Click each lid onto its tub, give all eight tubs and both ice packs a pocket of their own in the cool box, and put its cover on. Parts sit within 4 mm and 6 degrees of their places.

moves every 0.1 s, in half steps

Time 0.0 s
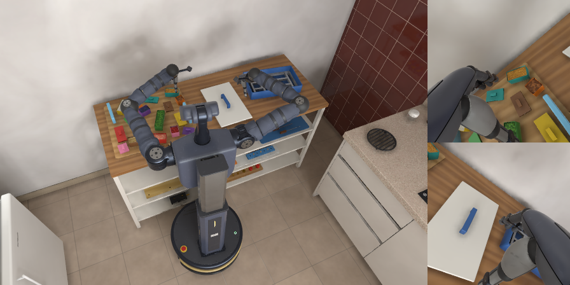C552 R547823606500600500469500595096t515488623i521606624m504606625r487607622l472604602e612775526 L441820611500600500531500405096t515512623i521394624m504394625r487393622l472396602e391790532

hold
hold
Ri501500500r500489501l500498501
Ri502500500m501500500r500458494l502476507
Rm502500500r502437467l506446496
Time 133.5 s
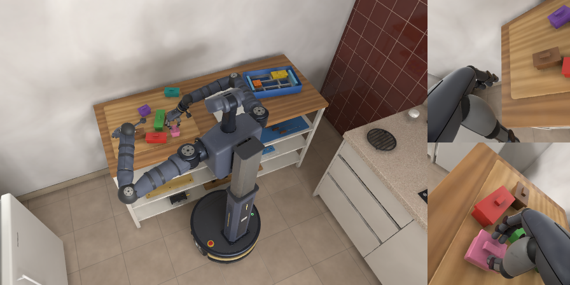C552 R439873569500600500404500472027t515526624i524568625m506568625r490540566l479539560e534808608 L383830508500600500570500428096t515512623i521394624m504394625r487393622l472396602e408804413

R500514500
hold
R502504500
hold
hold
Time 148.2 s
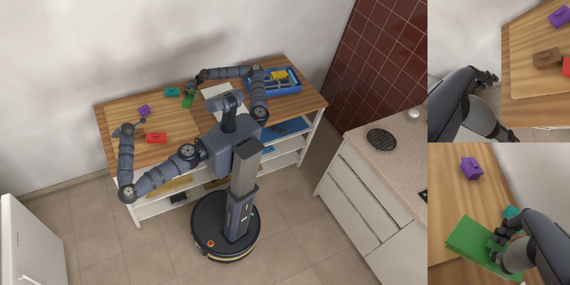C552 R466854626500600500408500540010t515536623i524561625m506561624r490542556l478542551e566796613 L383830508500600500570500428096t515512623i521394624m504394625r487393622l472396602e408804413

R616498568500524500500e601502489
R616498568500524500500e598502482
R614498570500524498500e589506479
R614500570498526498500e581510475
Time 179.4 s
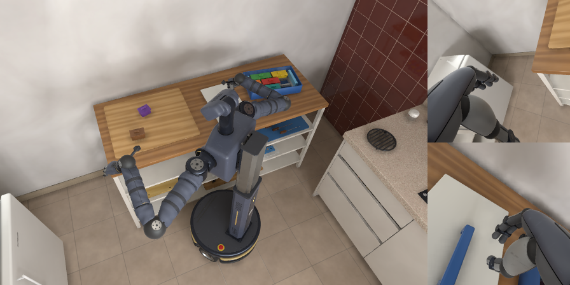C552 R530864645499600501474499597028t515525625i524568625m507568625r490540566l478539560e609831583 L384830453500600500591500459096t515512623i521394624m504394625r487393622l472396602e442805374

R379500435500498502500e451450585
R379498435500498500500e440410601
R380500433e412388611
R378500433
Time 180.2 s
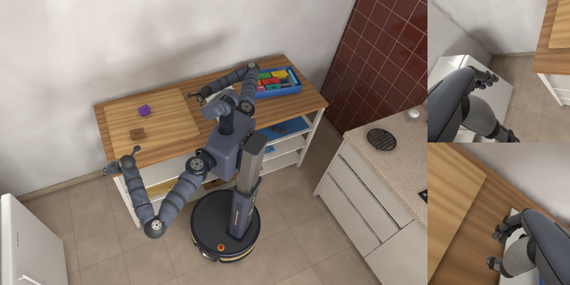C552 R480865617500600500473500596028t515525625i524568625m507568625r490540566l478539560e561799621 L384830454500600500591500459096t515512623i521394624m504394625r487393622l472396602e442804374

R377496435e336464513
R376498432500498500500e335476494
R378498433e345484480
R378498433500498500500e357494468
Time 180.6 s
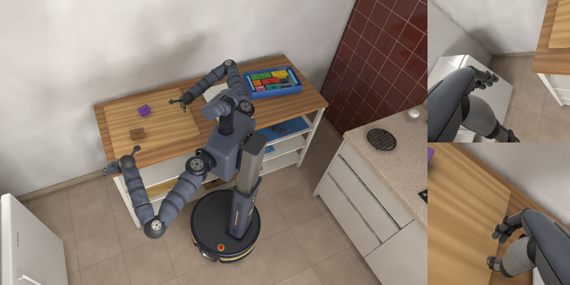C552 R450864601500600501472499596028t515525625i524568625m507568625r490540566l478539560e526793620 L384830454500600500591500459096t515512623i521394624m504394625r487393622l472396602e442804374

R378498433e366498455
R380500433500496500500e374504444
R380500433e383506436
R380498433e392512429
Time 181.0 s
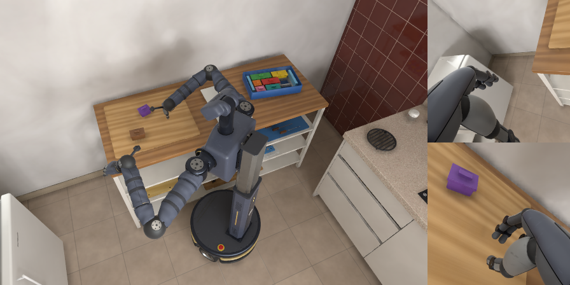C552 R424865586501600500470500595028t515525625i524568625m507568625r490540566l478539560e498793609 L384830453500600500591500459096t515512623i521394624m504394625r487393622l472396602e442804374

R380498433500498502500e400514420
R380500433e408516411
R380500433500498502500e411522400
R381498435
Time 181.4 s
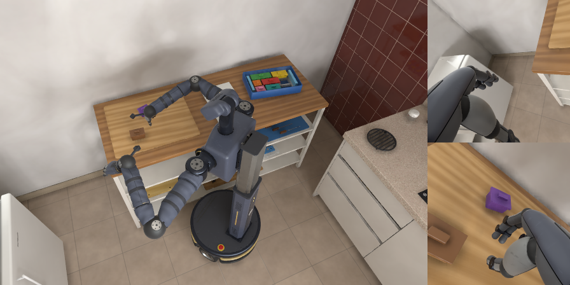C552 R397865571501600500469501595028t515525625i524568625m507568625r490540566l478539560e477797589 L384830453500600500591500459096t515512623i521394624m504394625r487393622l472396602e442804374

R390498441e434542389
R407502452502498502500e447554396
R442510472e468546424
R471512489e487532459
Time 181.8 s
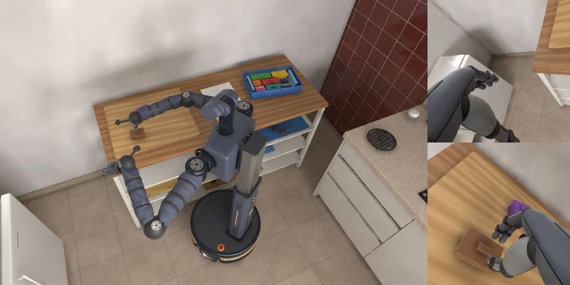C552 R381866562501600500468500595028t515525625i524568625m507568625r490540566l478539560e465807566 L384830453500600500591500459096t515512623i521394624m504394625r487393622l472396602e442804374

R490506500
hold
hold
R500500502
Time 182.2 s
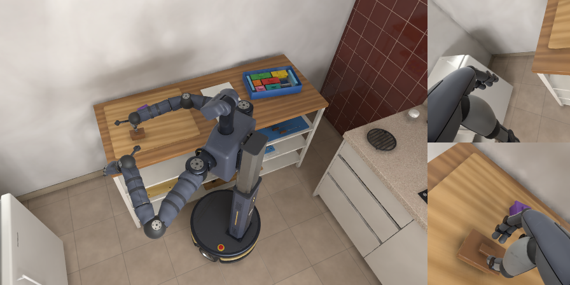C552 R380866562500600500468500595028t515525625i524568625m507568625r490540566l478539560e464809565 L384830454500600500591500459096t515512623i521394624m504394625r487393622l472396602e442804374

hold
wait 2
R502500502
hold
R500500502
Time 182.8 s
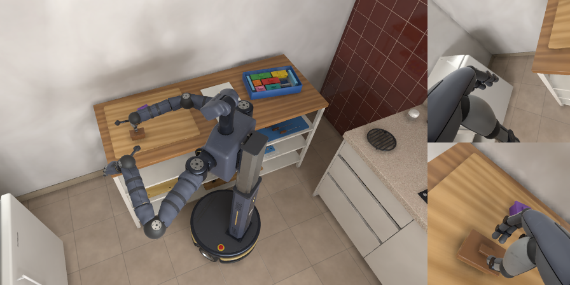C552 R380867562500600500468500595028t515525625i524568625m507568625r490540566l478539560e464809565 L384830453500600500591500459096t515512623i521394624m504394625r487393622l472396602e442804374

hold
hold
R500512500
R502526500e498526498
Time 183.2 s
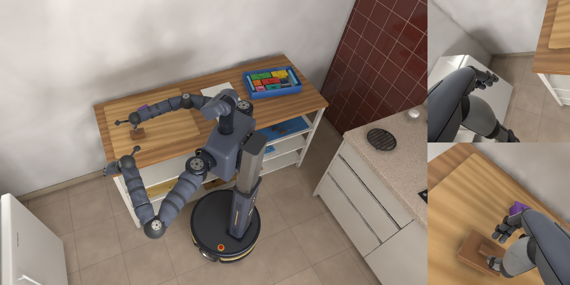C552 R380867562500600500468500595028t515525625i524568625m507568625r490540566l478539560e464810565 L384830453500600500591500459096t515512623i521394624m504394625r487393622l472396602e442804374

R502532500e500530498
R500532500
R500522500
R502516498
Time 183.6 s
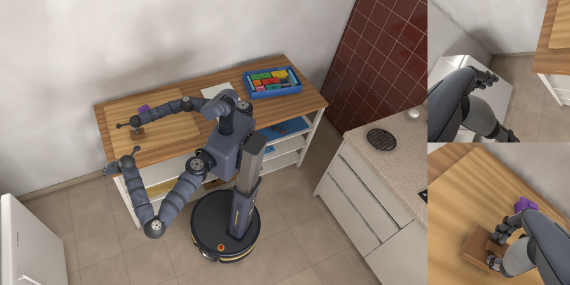C552 R380873562500600500468500595028t515525625i524568625m507568625r490540566l478539560e465815564 L384830453500600500591500459096t515512623i521394624m504394625r487393622l472396602e442805374

R500506500
hold
hold
Rt501504500i500497500m500497500
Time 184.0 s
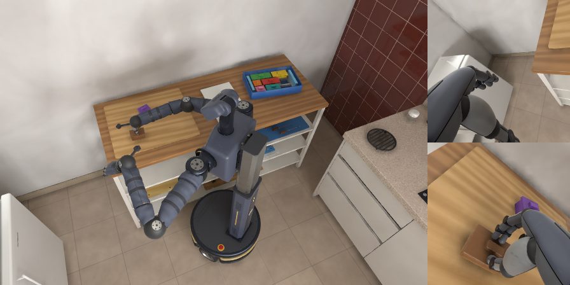C552 R380874562500600500468500595028t514526624i524568625m507568625r490540566l478539560e465815564 L384830453500600500591500459096t515512623i521394624m504394625r487393622l472396602e442804374

Rt501511500i500489500m500489500
Ri500489500
Rt501509498i499498499m499498499
Rt502516494i499496497m499496497r500501498l501500498
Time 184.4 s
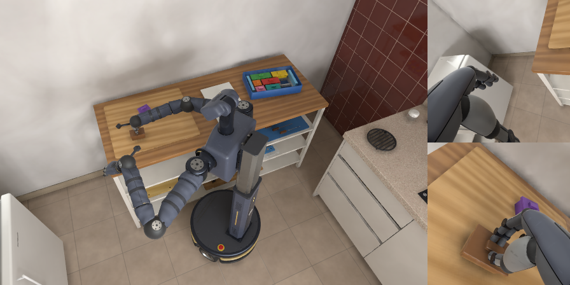C552 R380874562500600500468500595014t515533624i523562625m506562625r490540566l478539560e465815564 L384830453500600500591500459096t515512623i521394624m504394625r487393622l472396602e442804374

Rt503525489i498490496m499491495r500500497
R502502500t503525490i498488496m499489495r500500497l501500497
R502488502t503524490i498486495m499487494r500500497
R500466502r500500497l501500497
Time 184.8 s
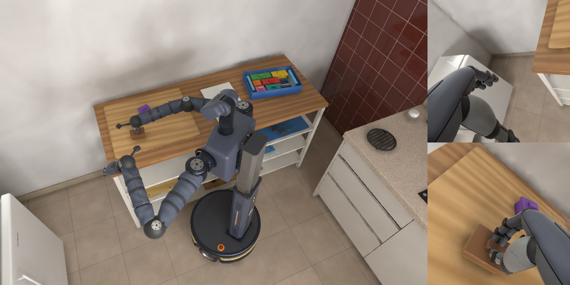C552 R380873562500600500468500595010t515536623i523561625m506561624r490540562l479539556e465815564 L384830453500600500591500459096t515512623i521394624m504394625r487393622l472396602e442805374

R500426502r500500497
R506400501t503525489r500500497l500500498
R520416512r500501497l500500498
R539450523e523468559 Le502500500
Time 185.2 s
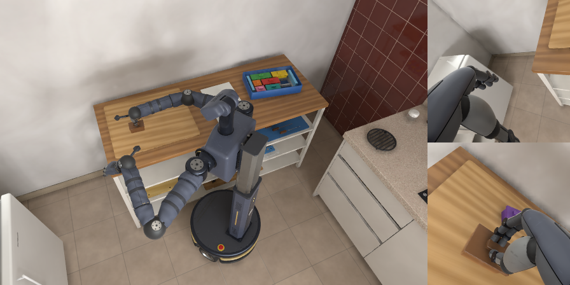C552 R383856564500600500468499595010t515536623i523561625m506561624r490540558l479539553e466806569 L384830453500600500591500459096t515512623i521394624m504394625r487393622l472396602e442804374

R560478541l500501498e537478583
R578494552r499501499
R589500560498502498500
R593500560
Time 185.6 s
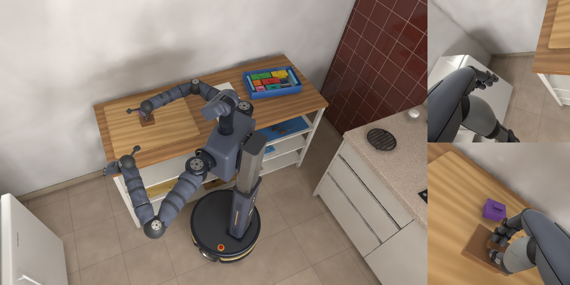C552 R400854575500600500469500595010t515536623i523561625m506561624r490541557l479540552e476804589 L384830454500600500591500459096t515512623i521394624m504394625r487393622l472396602e442805374

R595500563t502524490r500501499l500501499
R596500565500502500500e583498583
R598500569e591492576
R601500572e596494569
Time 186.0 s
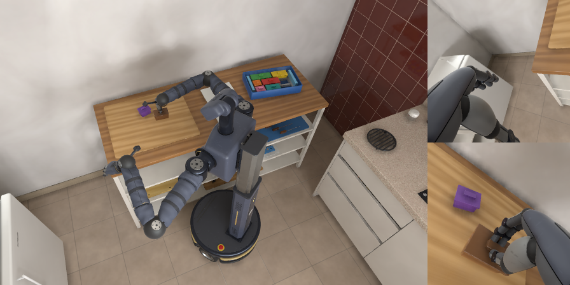C552 R420854589499600500470499595010t515536623i523561625m506561624r490542556l478541551e494803607 L384830453500600500591500459096t515512623i521394624m504394625r487393622l472396602e442804374

R605500575498502498500e607502565
R607498577e614500556
R610502580e624498547
R616500584500502498500e639498540
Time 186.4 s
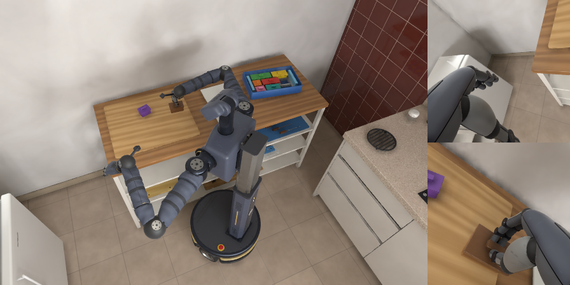C552 R444854606500600500471500596010t515536623i523561625m506561624r490542556l478541551e519803620 L384830454500600500591500459096t515512623i521394624m504394625r487393622l472396602e442805374

R621498587
R629498589
R639498590500502500500
R647500590
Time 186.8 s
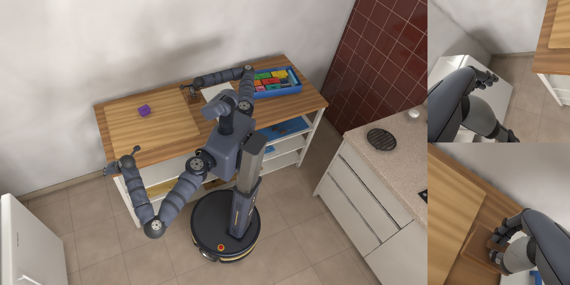C552 R473854626500600500472500596010t515536623i523561625m506561624r490542556l478541551e554805623 L384830454500600500591500459096t515512623i521394624m504394625r487393622l472396602e442805374

R654500587
R660498584500502498500
R666498577
R671498569500502500500e641508396 Le500498500
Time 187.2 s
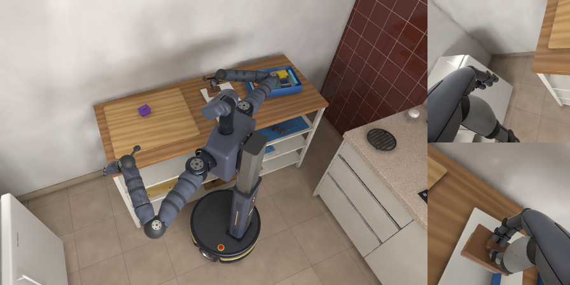C552 R508854644500600499472501596010t515536623i523561625m506561624r490542556l478541551e591806608 L384830454500600500591500459096t515512623i521394624m504394625r487393622l472396602e442805374

R670498561e620516389
R668500553500502500500
R663500546
R657498541502502498500
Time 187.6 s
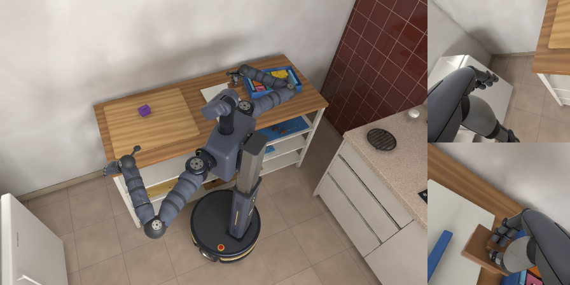C552 R544854655500600499474501596010t515536623i523561625m506561624r490542556l478541551e613808585 L384830454500600500591500459096t515512623i521394624m504394625r487393622l472396602e442804374

R650498536502502498500e542506422
R645498533e529512436
R637498531500502500500t501524490r500501499l500501500e521512449
R631500530e515504462
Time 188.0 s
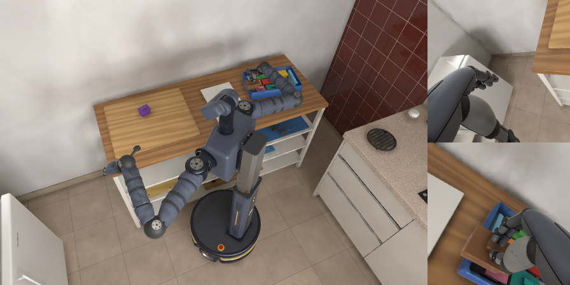C552 R575854662499600500475500597010t514536623i523561624m506561624r490543556l478542551e620809570 L384830454500600500591500459096t515512623i521394624m504394625r487393622l472396602e442804374

R627502528500502498500e508508477
R623498527e504510487
R617498526e501508496
R613500527500502500500e496510511
